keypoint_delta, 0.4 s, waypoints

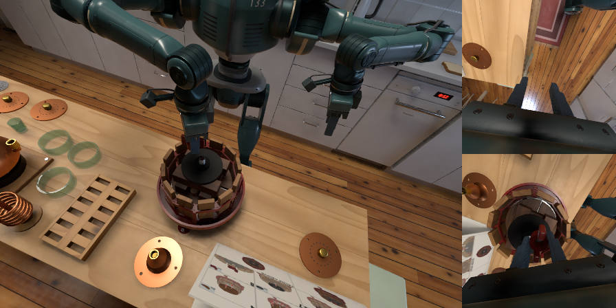R -49 424 345, -1 100 1, -28 -1 96, 31. L 331 413 435, 18 98 -7, 34 0 94, 42. Base. Camera 653, 9 80 60, 99 -11 0

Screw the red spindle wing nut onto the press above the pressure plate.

R525509478491499529508500469 L500500500 B500500500
